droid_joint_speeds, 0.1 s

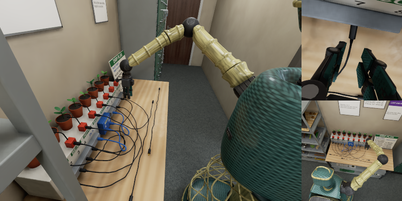R joints 131 38 26 93 -55 -58 30, 800 -370 95, 0 0 -100, -7 -100 0, 33. Torso joints 563. Base. Camera 487 494 652, 13 -82 -55, -98 -17 3

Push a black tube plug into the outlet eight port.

[0.32, 0.07, -0.36, 0.41, -0.02, 0.23, 1.16, 0.66, 0.002, 0.000, 0.000, 0.00]
